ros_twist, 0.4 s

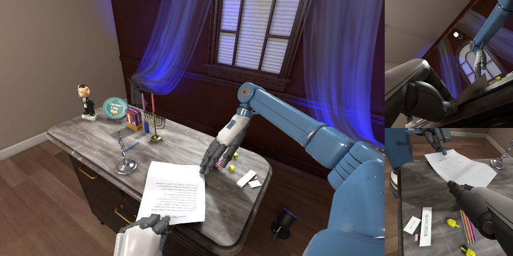R 653 -525 30, -28 -28 -92, -12 96 -26, 42, tips 79 148 106, 38 204 137, 7 218 144, -25 206 138, -57 175 121. L 466 -211 15, 79 -41 -46, -46 12 -88, 0, tips 22 -56 177, 23 -75 179, 9 -64 89, -14 -61 80, -31 -59 72. Camera 129 -208 567, 82 -19 -54, -20 -98 3

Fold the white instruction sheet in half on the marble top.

right_twist: {linear: {x: 0.000, y: 0.000, z: 0.000}, angular: {x: 0.00, y: 0.00, z: 0.00}}
right_gripper: {position: 0.041}
right_thumb: {thumb_x: 0.000, thumb_y: 0.000, thumb_z: 0.000}
right_index: {index_x: 0.000, index_y: 0.000, index_z: 0.000}
right_middle: {middle_x: -0.003, middle_y: -0.003, middle_z: 0.003}
right_ring: {ring_x: -0.002, ring_y: 0.005, ring_z: -0.006}
right_little: {little_x: 0.000, little_y: 0.000, little_z: 0.000}
left_twist: {linear: {x: 0.000, y: 0.001, z: 0.000}, angular: {x: 0.00, y: 0.00, z: 0.00}}
left_gripper: {position: 0.000}
left_thumb: {thumb_x: 0.000, thumb_y: 0.000, thumb_z: 0.000}
left_index: {index_x: 0.000, index_y: 0.000, index_z: 0.000}
left_middle: {middle_x: 0.000, middle_y: 0.000, middle_z: 0.000}
left_ring: {ring_x: 0.000, ring_y: 0.000, ring_z: 0.000}
left_little: {little_x: 0.000, little_y: 0.000, little_z: 0.000}
